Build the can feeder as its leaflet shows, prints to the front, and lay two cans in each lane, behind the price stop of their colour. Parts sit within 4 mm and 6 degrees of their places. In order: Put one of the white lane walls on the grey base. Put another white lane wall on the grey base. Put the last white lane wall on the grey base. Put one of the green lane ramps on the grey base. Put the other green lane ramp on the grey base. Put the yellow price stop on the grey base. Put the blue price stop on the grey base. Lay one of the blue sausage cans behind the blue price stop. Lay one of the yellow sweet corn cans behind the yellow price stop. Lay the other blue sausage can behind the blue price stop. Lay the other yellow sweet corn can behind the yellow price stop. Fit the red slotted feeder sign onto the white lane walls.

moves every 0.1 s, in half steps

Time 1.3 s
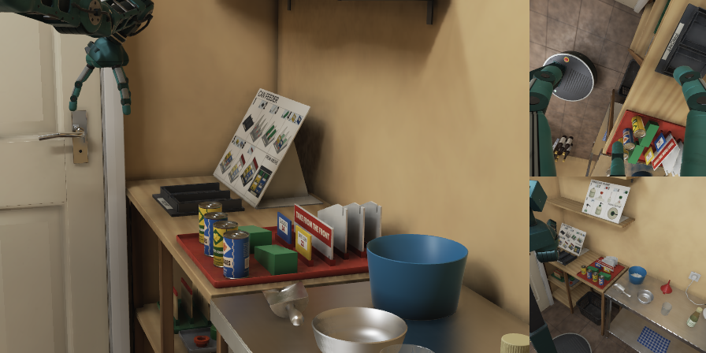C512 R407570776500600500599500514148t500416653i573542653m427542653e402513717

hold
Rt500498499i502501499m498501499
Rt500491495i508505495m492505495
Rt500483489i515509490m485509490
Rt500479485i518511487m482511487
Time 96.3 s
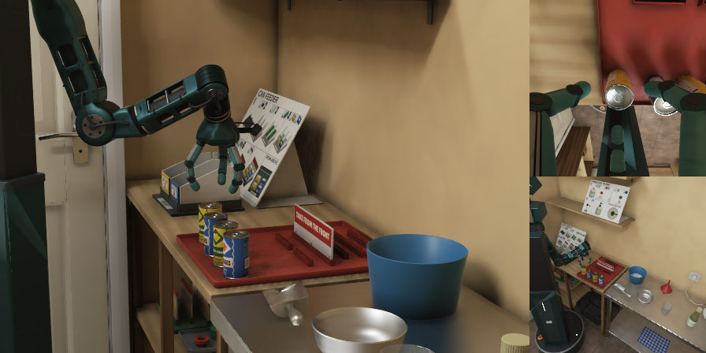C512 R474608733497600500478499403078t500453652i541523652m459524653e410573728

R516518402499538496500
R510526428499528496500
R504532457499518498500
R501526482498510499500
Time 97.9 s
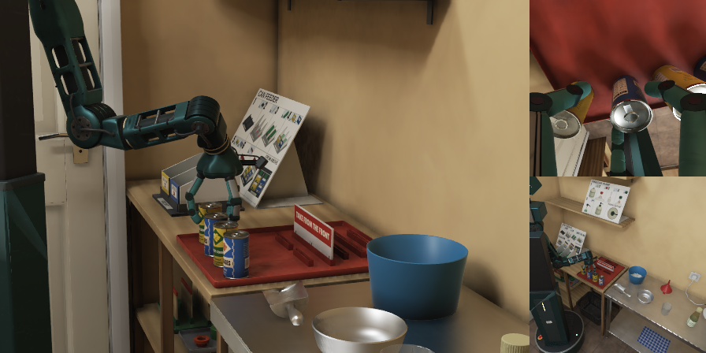C512 R476622717500600499456499410078t500453652i541523652m459524653e407574724

Rt500508500i493496500m507496500
Rt500508500m507496500
Rt500509499i488493498m512493498
Rt500501500i499499500m502499500
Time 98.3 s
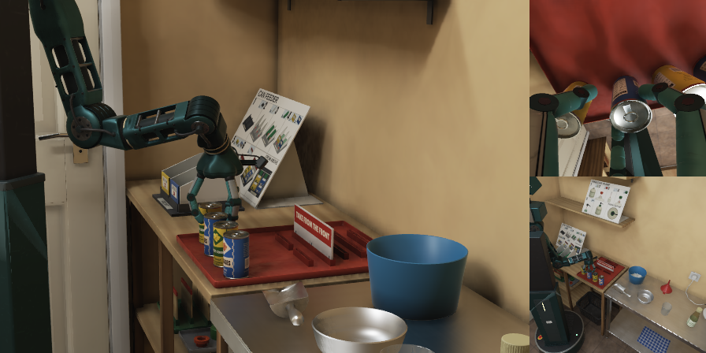C512 R476622717500600499456499410061t500462652i534519652m467519652e407574724

Rt500501500i499499500m501499500
Rt500513496i482490494m518490494
Rt500527490i467481484m533481484
Rt500531486i459477476m541477475
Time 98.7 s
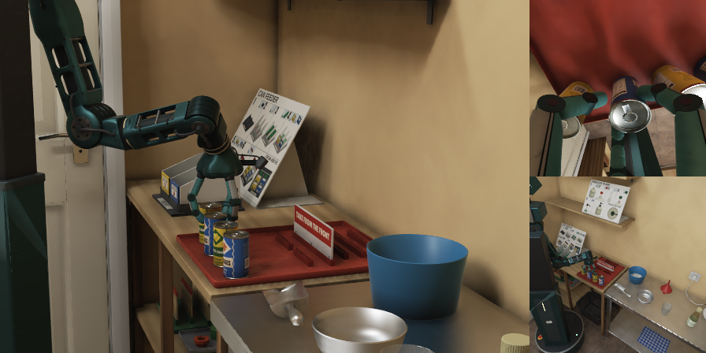C512 R476622717500600499456499410044t500482645i532518652m469518652e407574724

Rt500514493i465480481m535480480
R502498501t500478509i499499501m501499501
R513492506t500473510
R528486510t500475508i498499501
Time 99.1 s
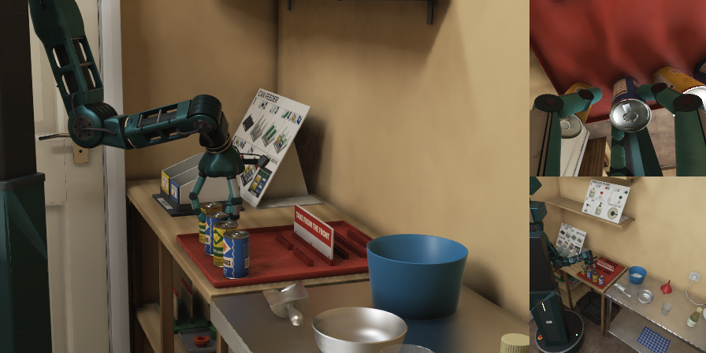C512 R477621717500600499456499410059t500464653i533519653m467519653e407574724

R544490515t500495501i496498500m504498500
R549496516t500504499
R538504513i495497499m505497499
R520510510i494497499
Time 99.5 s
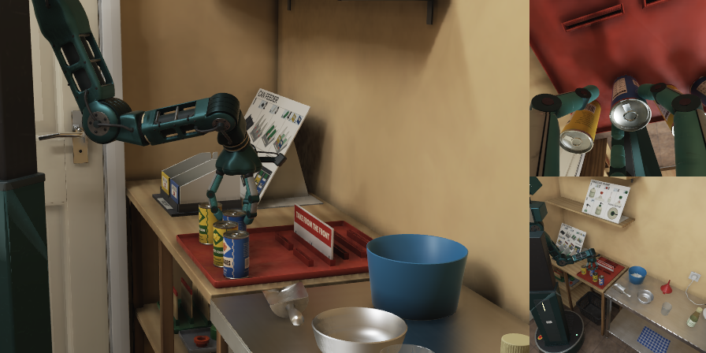C512 R486622720500600499456499410058t500464653i533519654m467519654e415571723

R512506516501500498500m506497498
R513498529i494496498m506496498
R520500545i493496498m507496498
R528506556
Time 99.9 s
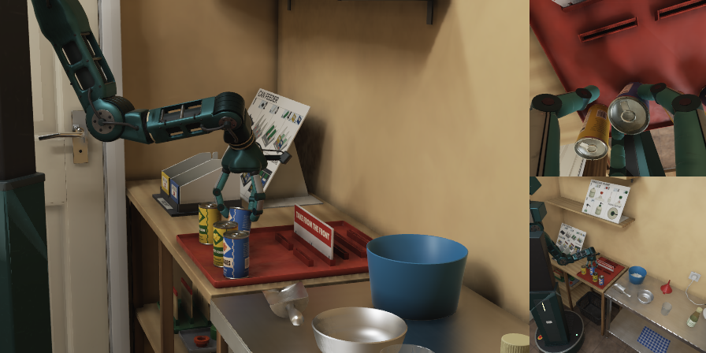C512 R490621727500600499456500410057t500465653i532519653m467519653e417570725

R531516559i493496498m507496498
R527526558i492495498m508496498
R523536550
R519542543m509495498
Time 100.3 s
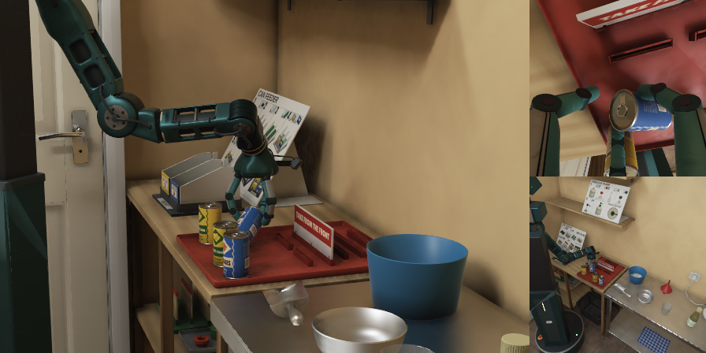C512 R495627738500600499456499410057t500465653i532519653m468519653e422568729

R516540532i491495497
R510534522t500497500i494496497m506496498
R505520512t500491500i499499498m501500498
Rt500491500i501501498m498501498
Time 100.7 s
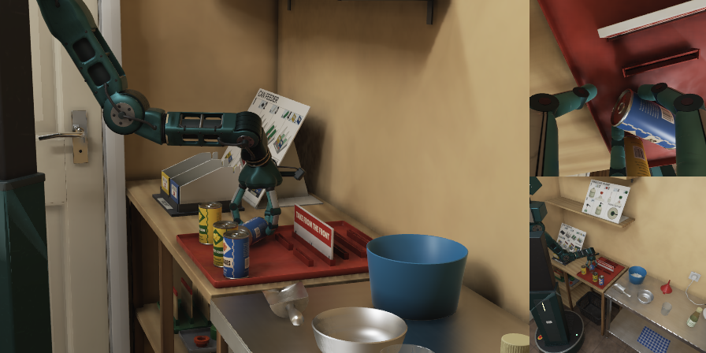C512 R497634743500600499456499410062t500459653i533519652m467519652e424567731

Ri502501499m497501499
Ri503502500m497502500
Rt500499500i504502500m497502500
Ri504502501m496502501
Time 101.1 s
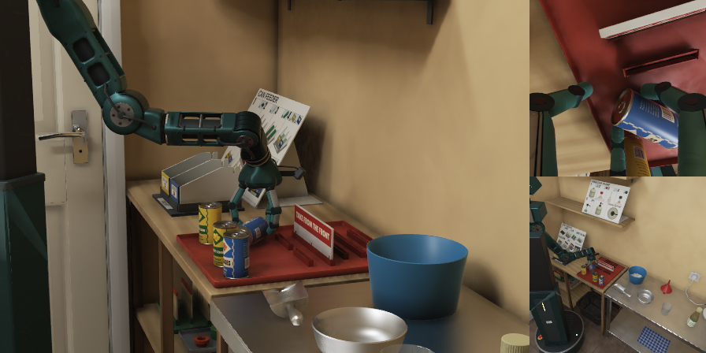C512 R497634743501600500456500410070t500455653i537521651m463521652e424567731

Ri503502501
R501502498500502500500t500498500i503502501m497502501
R498500491500512500500t500493500i507504500m493504500
R497500482500522500500t500493500
